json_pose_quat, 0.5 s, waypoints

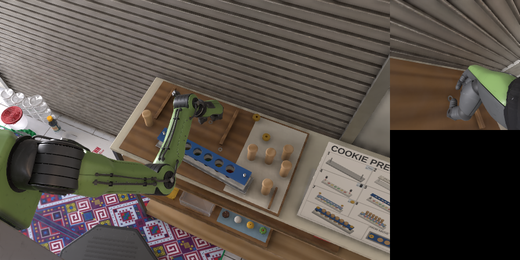R 542 -448 33, 0 1 -100, 62 -79 0, 14, tips 17 26 107, 17 67 108, 6 43 74, -10 40 66. Base. Camera -226 -543 1210, 51 11 -85, 14 -99 -4
{"arm": {"position": [0.542, -0.448, 0.033], "rotation": [0.002, -0.945, -0.327, -0.002], "gripper": 0.014, "thumb": [0.017, 0.026, 0.107], "index": [0.017, 0.067, 0.108], "middle": [0.006, 0.043, 0.074], "ring": [-0.010, 0.040, 0.066]}, "base": [0.000, 0.000, 0.000]}

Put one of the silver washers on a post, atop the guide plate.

{"arm": {"position": [0.540, -0.449, 0.001], "rotation": [0.002, -0.937, -0.349, -0.001], "index": [0.017, 0.068, 0.108], "ring": [-0.010, 0.041, 0.066]}}
